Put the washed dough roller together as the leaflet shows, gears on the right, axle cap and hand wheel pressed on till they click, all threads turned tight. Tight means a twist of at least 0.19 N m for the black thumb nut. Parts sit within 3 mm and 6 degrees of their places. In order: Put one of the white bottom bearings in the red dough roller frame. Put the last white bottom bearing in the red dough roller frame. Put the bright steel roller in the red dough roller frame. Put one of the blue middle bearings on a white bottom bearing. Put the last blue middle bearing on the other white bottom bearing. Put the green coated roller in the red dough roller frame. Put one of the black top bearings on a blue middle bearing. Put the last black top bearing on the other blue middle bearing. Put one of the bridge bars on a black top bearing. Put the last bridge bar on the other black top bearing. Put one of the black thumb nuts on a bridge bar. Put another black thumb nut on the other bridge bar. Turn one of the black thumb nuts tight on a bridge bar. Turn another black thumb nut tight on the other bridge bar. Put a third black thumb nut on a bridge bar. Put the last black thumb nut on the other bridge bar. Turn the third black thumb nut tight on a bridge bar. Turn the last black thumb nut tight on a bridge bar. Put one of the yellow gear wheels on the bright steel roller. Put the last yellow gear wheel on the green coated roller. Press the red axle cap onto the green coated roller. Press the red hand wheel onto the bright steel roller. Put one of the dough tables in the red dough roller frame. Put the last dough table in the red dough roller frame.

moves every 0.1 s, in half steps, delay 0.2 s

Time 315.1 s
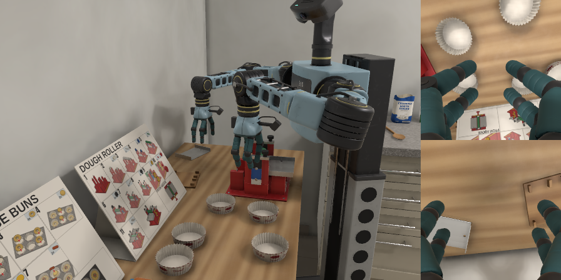C519 R482619618501600499458500409102t519441631i519559631m481559631r481441631e544560666 L519595486500600500453500412031t519524631i519477631m481477631r481524631e562550423

R448540655503526503500
R454536642503524503500
R464528611503518503500
R475520580503512503500
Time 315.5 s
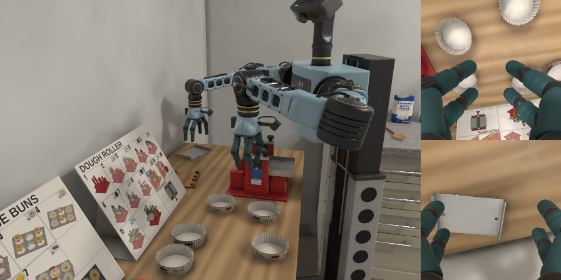C519 R474625643501600499446500416102t519441631i519559631m481559631r481441631e546561667 L519595486500600500453500412031t519524631i519477631m481477631r481524631e562550423

R485510546
R494504522501504501500
hold
hold
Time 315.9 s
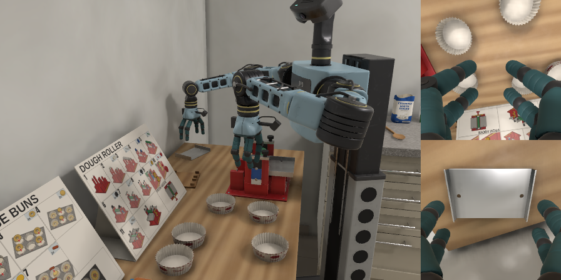C519 R469629656500600499440500420102t519441631i519559631m481559631r481441631e545562666 L519595486500600500453500412031t519524631i519477631m481477631r481524631e562550423

hold
R501498499
Re497492500
hold
R501504499
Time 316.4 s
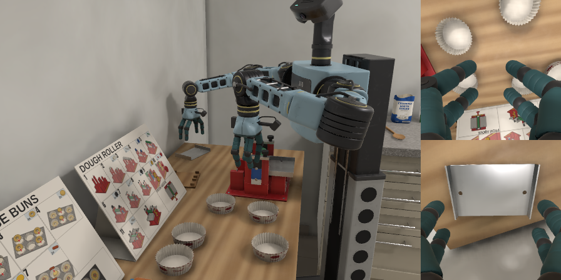C519 R469629656500600500439500420102t519441631i519559631m481559631r481441631e544562666 L519595486500600500453500412031t519524631i519477631m481477631r481524631e562551423

R501518499
R500542497501500501500
R498568496
R500582494
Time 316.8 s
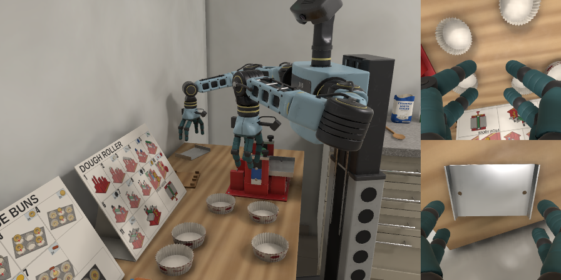C519 R469630656500600500439500420102t519441631i519559631m481559631r481441631e544562666 L519595486500600500453500412031t519524631i519477631m481477631r481524631e562551423

R500582497
R503570497
R503556500
R501540499
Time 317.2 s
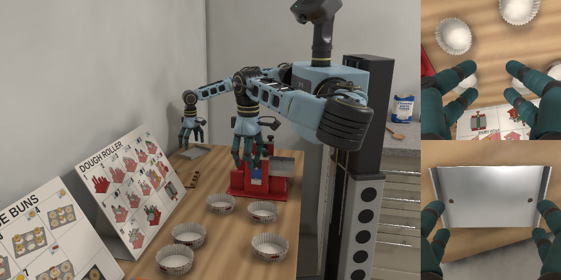C519 R469643656500600500439500420102t519441631i519559631m481559631r481441631e541565664 L519595486500600500453500412031t519524631i519477631m481477631r481524631e562551423

R501522499
R501510499
hold
hold
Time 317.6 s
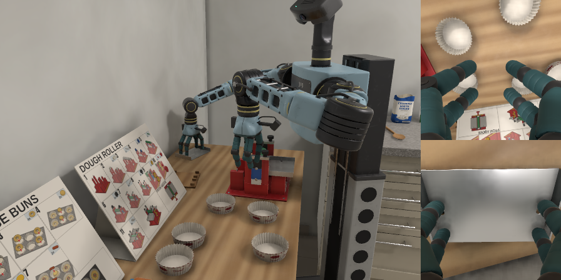C519 R469649656500600500439500420102t519441631i519559631m481559631r481441631e540567663 L519595486500600500453500412031t519524631i519477631m481477631r481524631e562551423

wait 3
R501498499
hold
hold
Rt500493500i500507500m500507500r500493500
R504498498
hold
Ri500503500
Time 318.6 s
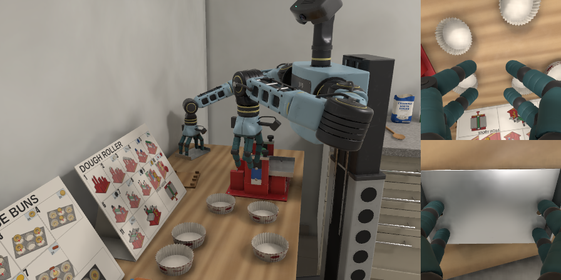C519 R469649656500600500439500420109t519437631i519562631m481562631r481437631e540567663 L519595486500600500453500412031t519524631i519477631m481477631r481524631e562551423

Rm500503500
R503500500t500498499i500503499
Rt500497499i500504499r500497500
R503498500m500503499r500497499
R503488500i500504498m500504498r500496498
R504476498t500496498i500505498r500496498
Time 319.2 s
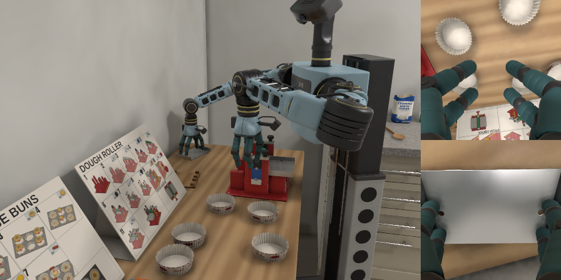C519 R469649656500600500439500420112t518436632i519564632m481564632r481436632e541567663 L519595486500600500453500412031t519524631i519477631m481477631r481524631e562551423

R505450491500498500500
R512432478500496500500i500506497m500505498r500495498
R527430441500492500500t500496498
R545442400500488500500t500495498i500507497m500506498
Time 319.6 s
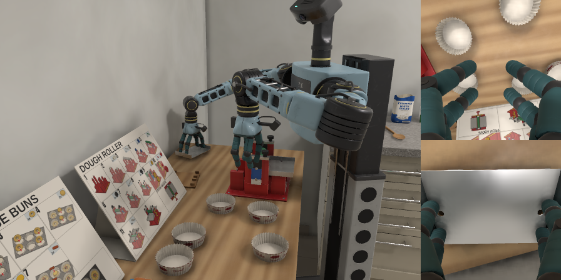C519 R469644655500600500440500420112t518435632i519564632m481564632r481436632e542565665 L519595486500600500453500412031t519524631i519477631m481477631r481524631e562551423

R561454368500484500500i500507497m500506497
R570460350500480500500m500507497r500494498
R572462344500478500500i500508497e496490499
R575464341499478499500t500494498
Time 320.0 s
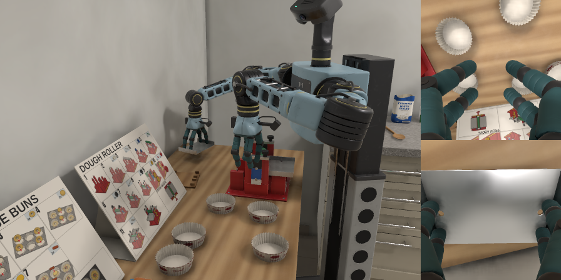C519 R477636638499600501446500416112t518435631i519564632m481564632r481435632e546563667 L519595486500600500453500412031t519524631i519477631m481477631r481524631e562551423

R575464341499478499500i500509496m500508497r500493497
R576464339499480499500
R576464339499480499500t500494497m500509496
R576464339499480499500i500510496
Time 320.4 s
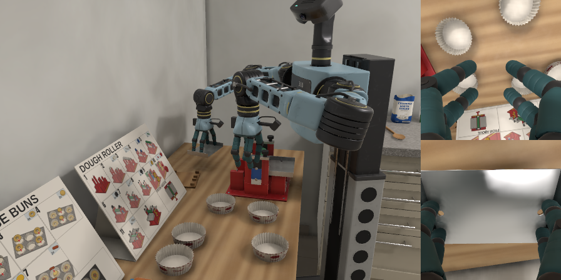C519 R488630613499600501456500410112t518435632i519564632m481564632r481435632e543562665 L519595486500600500453500412031t519524631i519477631m481477631r481524631e562551423

R575464341499478499500t500493496i500510495r500492496e420508443
R575466344499478499500m500509496
R574470357499480499500i500511495m500510496
R576476375499484499500t500492497m500510495r500491496
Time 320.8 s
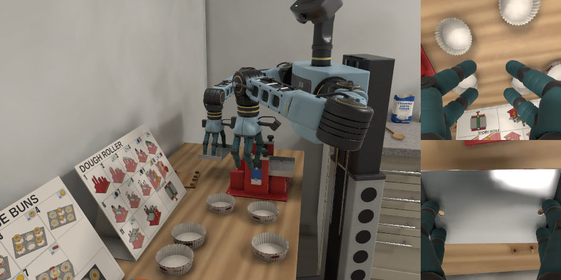C519 R499625588499600501466500406112t518435631i519564631m481564632r481436632e531564657 L519595486500600500453500412031t519524631i519477631m481477631r481524631e562551423

R582486404499488499500
R588496434i500512495m500510495
R580502460m500511495
R566504479t501491496r500490495
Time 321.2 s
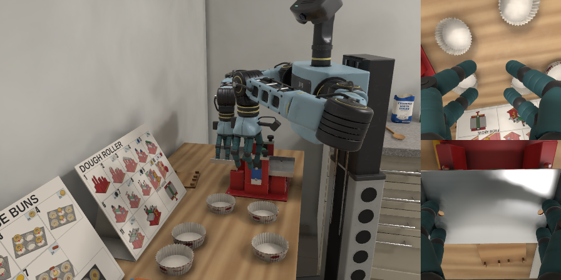C519 R511622571499600501473501404112t518435631i519564632m481564631r481436632e521566647 L519595485500600500453500412031t519524631i519477631m481477631r481524631e562551423

R542502490i500513494
Rm500512495r500489495
Rt500490496
Ri500514493
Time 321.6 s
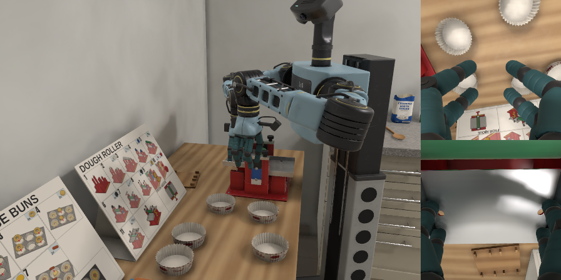C519 R519623568499600501474500404112t519435631i519564632m481564631r481435631e520568644 L519595485500600500453500412031t519524631i519477631m481477631r481524631e562551423

Rm500513494
Rr500489495
R501500501i500515493r500488495
R500506503499500499500t500489495m500514493
R500516506i500516492
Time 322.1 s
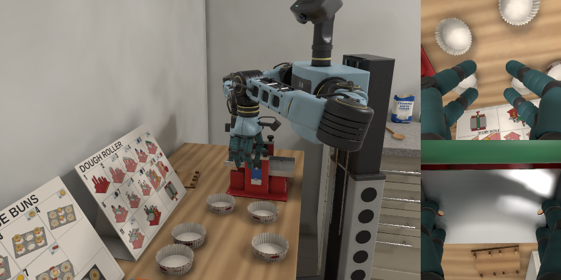C519 R519623568500600501474500403112t519435632i519564632m481564632r481435631e520568644 L519595485500600500453500412031t519524631i519477631m481477631r481524631e562551423

R500520506496500499500m500515493r500488494
R502522504i500517492
R501520501r500487494
R501518501t500488494i500517491m500516492
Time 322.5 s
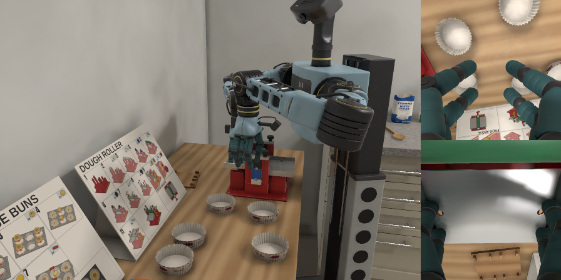C519 R519625569500600499474499403112t519435632i519564632m481564632r481435632e521569646 L519595485500600500453500412031t519524631i519477631m481477631r481524631e562551423

R501512501i500517491
Rr500486493
Rt500487494i500518491m500516491
Rm500517491
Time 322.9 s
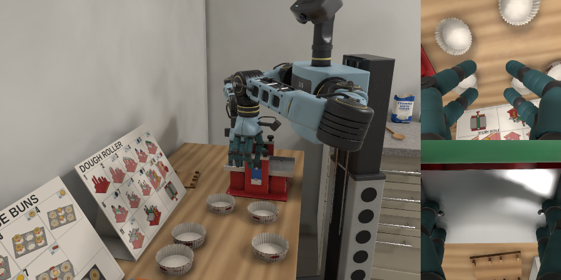C519 R519628569500600499474499404112t519435632i519564632m481564632r481435632e522570646 L519595485500600500453500412031t519524631i519477631m481477631r481524631e562551423

Ri500519490r500485493
hold
Rt500486494m500518491
Rt500486493r500485492
R501500501i500520489r500484492
Rm500519491
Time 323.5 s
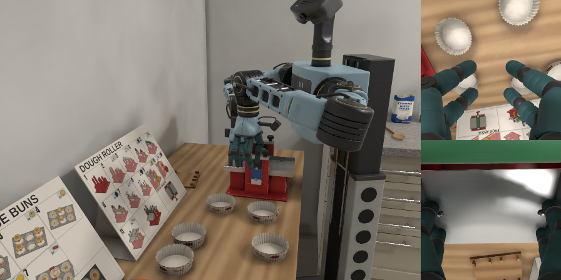C519 R519628569500600499474499403112t519435632i519564632m481564631r481435632e522570646 L519595485500600500453500412031t519524631i519477631m481477631r481524631e562551423

Rt500485493i500521489r500484492
Rt500485493m500519490
hold
Rt500485492i500522488m500520489r500483491
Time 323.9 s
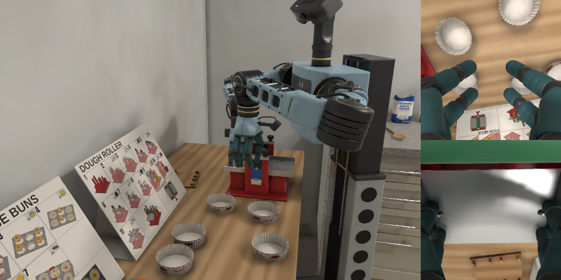C519 R519628569500600499474499403112t519435632i519564632m481564632r481435632e522570646 L519595485500600500453500412031t519524631i519477631m481477631r481524631e562551423

hold
Rt500484492
R501500501t500500498i500503497m500502497r500500498
Rt500503499i500498499m500498499r500503499
Rt500504500i500496500m500496500r500505500
Rt500506501i500494501m500494501r500506501
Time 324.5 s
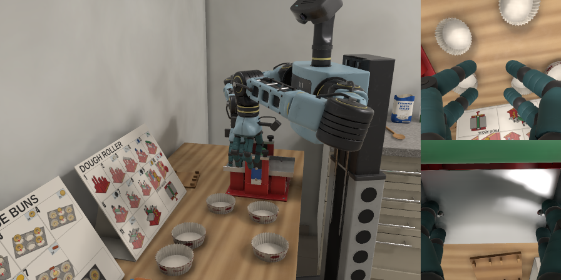C519 R519628569500600499474499404112t519436631i519564631m481564631r481436631e522570646 L519595485500600500453500412031t519524631i519477631m481477631r481524631e562551423

Rt500514503i500479504m500479504r500521504
Rt500503500i500497500m500497500r500503500
Rt500509501i500486502m500486502r500515502
Rt500495499i500507498m500507498r500493498
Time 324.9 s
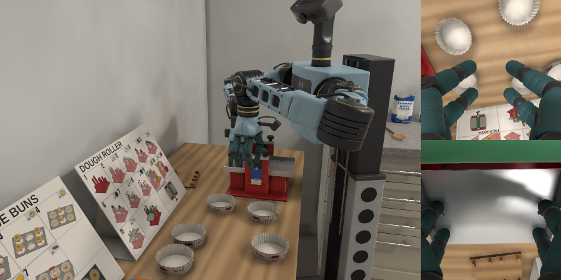C519 R519628569500600499474499403091t519446632i519553633m481553633r481448633e522570646 L519595485500600500453500412031t519524631i519477631m481477631r481524631e562551423

Ri500506498m500506498
Rr500491498
Rt500498499r500496499
hold
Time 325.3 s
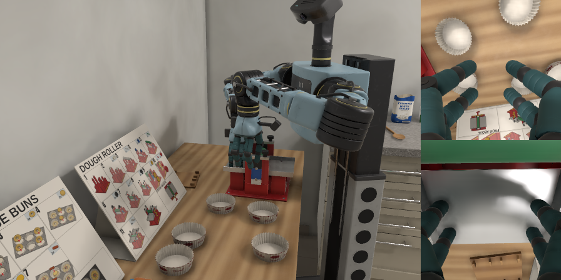C519 R519628569500600499474499403096t519443632i519555632m481556632r481444632e522570646 L519595485500600500453500412031t519524631i519477631m481477631r481524631e562551423

hold
hold
R501486501
R501468501
R501436501
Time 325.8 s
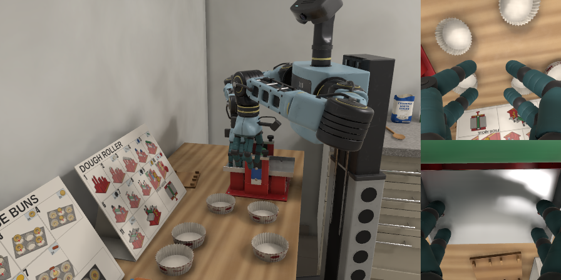C519 R519628569500600499474499403100t519442631i519558631m481558631r481442631e522570646 L519595485500600500453500412031t519524631i519477631m481477631r481524631e562551423

R502408504e492454500
R498386509
R490378520
R474386541503500500500
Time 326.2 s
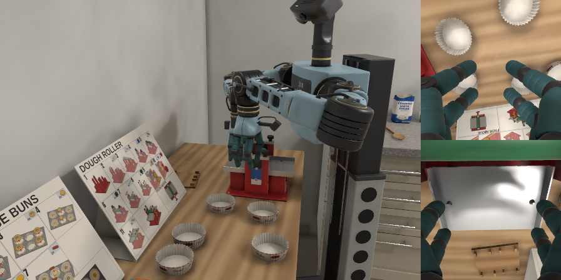C519 R519616569500600498474498404100t519442631i519558631m481558631r481442631e521565647 L519595485500600500453500412031t519524631i519477631m481477631r481524631e562551423

R462400560
R460426561
R468448550
R482470532
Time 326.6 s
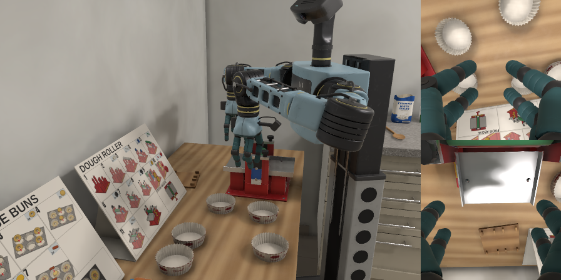C519 R514600576500600499474499404100t519442631i519558631m481558631r481442631e525557652 L519595485500600500453500412031t519524631i519477631m481477631r481524631e562551423

hold
hold
hold
hold
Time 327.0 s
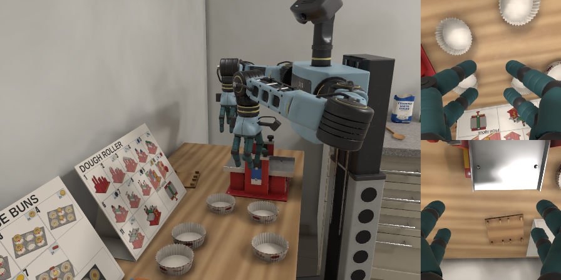C519 R511596580500600499474499403100t519442631i519558631m481558631r481442631e527556654 L519595485500600500453500412031t519524631i519477631m481477631r481524631e562551423

hold
hold
hold
hold
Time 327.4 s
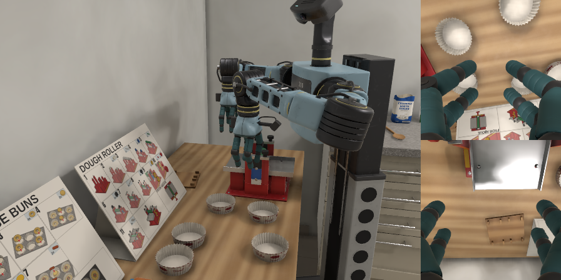C519 R511596580500600500474500403100t519442631i519558631m481558631r481442631e527556654 L519595486500600500453500412031t519524631i519477631m481477631r481524631e562551423

hold
hold
hold
hold
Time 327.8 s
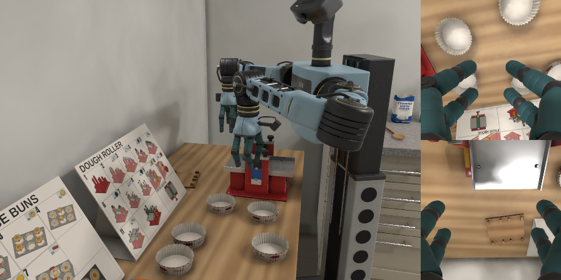C519 R511596580500600500474500403100t519442631i519558631m481558631r481442631e527556654 L519595485500600500453500412031t519524631i519477631m481477631r481524631e562551423

done
